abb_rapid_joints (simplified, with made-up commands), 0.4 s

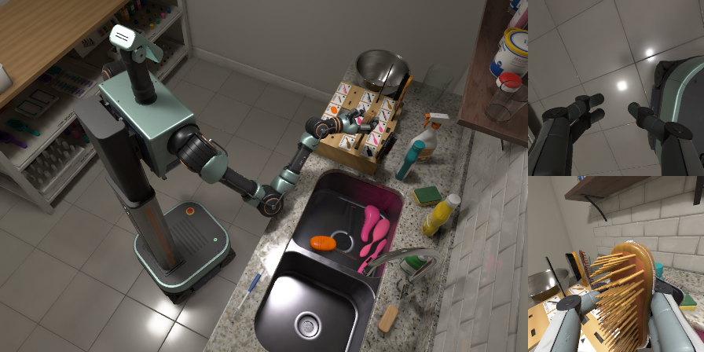R joints 26 35 106 -4 -56 127, 686 -487 1165, 90 -42 -12, -43 -90 -6, 0, tips 0 -4 142, 12 4 143, -12 3 143. L joints -13 8 34 0 -16 90, 132 352 386, 7 13 -99, -2 -99 -13, 32, tips 0 25 145, 12 -24 147, -12 -23 146. Torso joints 687. Base. Camera -277 -875 2193, 39 38 -84, 74 -67 4
T_ROB_R: MoveAbsJ [26.4,34.8,105.5,-4.0,-56.5,127.4], v10, fine, tool0;
T_ROB_R: g_MoveTo 0.0;
T_ROB_R: Set_thumb [0.0,-4.1,141.8];
T_ROB_R: Set_index [11.5,3.5,143.2];
T_ROB_R: Set_middle [-11.5,3.4,143.0];
T_ROB_L: MoveAbsJ [-12.8,8.0,33.5,0.2,-16.5,90.1], v10, fine, tool0;
T_ROB_L: g_MoveTo 32.2;
T_ROB_L: Set_thumb [0.0,25.4,145.3];
T_ROB_L: Set_index [11.5,-24.4,146.7];
T_ROB_L: Set_middle [-11.5,-23.3,146.4];
Set_torso [687.2];
Set_base [0.0,0.0,0.0];

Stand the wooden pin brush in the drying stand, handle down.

T_ROB_R: MoveAbsJ [22.9,32.3,103.4,-9.6,-45.0,130.9], v60, fine, tool0;
T_ROB_R: Set_thumb [0.0,10.0,134.4];
T_ROB_R: Set_index [11.5,-5.0,139.7];
T_ROB_R: Set_middle [-11.5,-6.0,139.0];
T_ROB_L: MoveAbsJ [-12.8,8.0,33.5,0.5,-16.4,89.9], v10, fine, tool0;
T_ROB_L: g_MoveTo 32.4;
T_ROB_L: Set_thumb [0.0,25.5,145.3];
T_ROB_L: Set_index [11.5,-23.9,146.7];
T_ROB_L: Set_middle [-11.5,-24.0,146.1];
